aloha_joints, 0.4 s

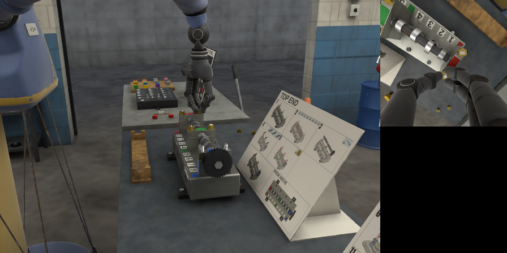R joints 107 30 -116 108 -69 8 42, 733 -117 181, 1 0 -100, -57 82 0, 3, tips 0 -13 176, 15 11 178, -15 12 177. Torso joints 743. Base. Camera 561 -1335 513, 10 94 -31, 99 -11 -2
[1.872, 0.520, -2.018, 1.884, -1.210, 0.144, 0.732, 0.02, 0.000, -0.013, 0.176, 0.015, 0.011, 0.178, -0.015, 0.012, 0.177, 0.743, 0.000, 0.000, 0.000]

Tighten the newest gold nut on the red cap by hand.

[1.824, 0.540, -1.948, 1.884, -1.270, 0.119, 1.503, 0.00, 0.000, -0.008, 0.174, 0.015, 0.007, 0.176, -0.015, 0.008, 0.176, 0.743, 0.000, 0.000, 0.000]
